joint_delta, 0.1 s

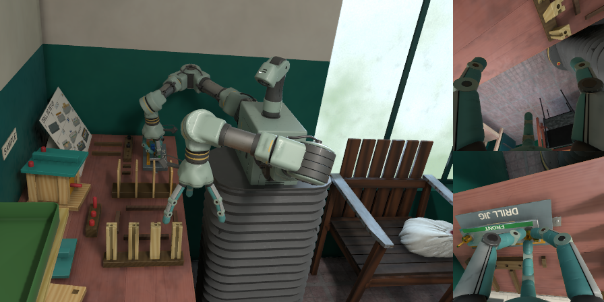R joints 107 59 -114 117 128 -106 40, 400 -342 69, -12 -13 -98, 66 73 -17, 12, tips 0 -14 146, 12 6 146, -13 6 145. L joints -5 118 23 112 -96 115 -98, 339 420 288, 0 0 -100, 0 -100 0, 142, tips 0 82 147, 71 -41 147, -71 -41 147. Torso joints 308. Base. Camera 493 1381 946, -21 -87 -44, -98 18 10

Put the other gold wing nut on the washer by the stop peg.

R509499500499511493502488t499507496i495500499m507495496 B500500500
